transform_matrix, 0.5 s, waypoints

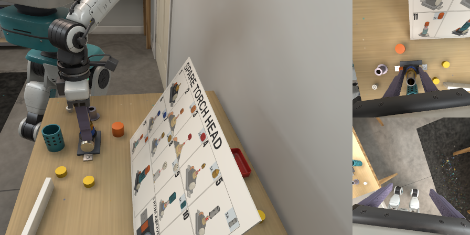R 439 -30 279, 0 0 -100, 0 -100 0, 128. L 439 458 57, 0 0 -100, 83 56 0, 50. Base. Camera 880 829 547, -75 -21 -63, -32 95 6
right matrix: 1.000 0.000 -0.001 0.439 0.000 -1.000 0.001 -0.030 -0.001 -0.001 -1.000 0.279; gripper: 0.128
left matrix: -0.560 0.828 0.001 0.439 0.828 0.560 0.001 0.458 0.000 0.001 -1.000 0.057; gripper: 0.050
base: 0.000 0.000 0.000

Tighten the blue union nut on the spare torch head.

left matrix: -0.896 0.445 -0.001 0.439 0.445 0.896 0.002 0.458 0.002 0.001 -1.000 0.057; gripper: 0.010
